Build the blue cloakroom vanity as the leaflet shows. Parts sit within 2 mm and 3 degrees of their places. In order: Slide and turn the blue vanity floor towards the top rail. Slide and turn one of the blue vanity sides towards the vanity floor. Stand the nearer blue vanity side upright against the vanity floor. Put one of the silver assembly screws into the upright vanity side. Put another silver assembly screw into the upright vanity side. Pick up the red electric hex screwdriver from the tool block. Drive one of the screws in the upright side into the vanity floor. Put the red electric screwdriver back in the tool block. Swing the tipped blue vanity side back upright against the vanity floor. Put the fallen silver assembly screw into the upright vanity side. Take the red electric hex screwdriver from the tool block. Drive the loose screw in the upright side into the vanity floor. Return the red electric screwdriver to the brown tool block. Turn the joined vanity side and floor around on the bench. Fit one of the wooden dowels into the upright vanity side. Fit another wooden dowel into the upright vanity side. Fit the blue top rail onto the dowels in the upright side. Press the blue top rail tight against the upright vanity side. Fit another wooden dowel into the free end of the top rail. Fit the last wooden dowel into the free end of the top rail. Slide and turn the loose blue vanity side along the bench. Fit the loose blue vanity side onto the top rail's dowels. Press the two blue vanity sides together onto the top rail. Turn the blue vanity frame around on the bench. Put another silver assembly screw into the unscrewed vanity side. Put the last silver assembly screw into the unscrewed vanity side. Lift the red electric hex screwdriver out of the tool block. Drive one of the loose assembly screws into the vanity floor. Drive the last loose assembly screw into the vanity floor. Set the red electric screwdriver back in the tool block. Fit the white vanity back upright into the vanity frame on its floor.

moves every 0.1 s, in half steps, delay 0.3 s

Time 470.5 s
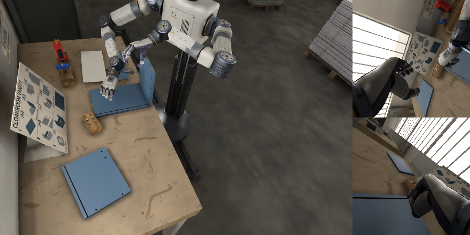C550 R449737462495590456489456411000t521544580i518547624m506544574r490540566l478539560e423686576 L481667464483584448597522505050t515486624i521421625m504421625r487420622l473418609e585636444

B512513515
B506507508
hold
hold
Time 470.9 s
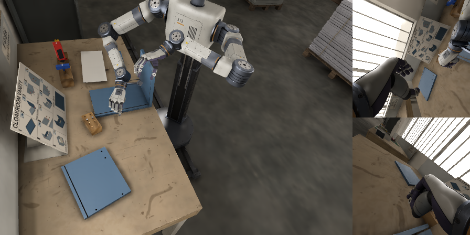C550 R463737442498590456496456410000t521544580i518547624m506544574r490540566l478539560e428686557 L494667447487584447597522512050t515486624i521421625m504421625r487420622l473418609e598636436

hold
hold
hold
R470506509500516500500 L502500518503502505500
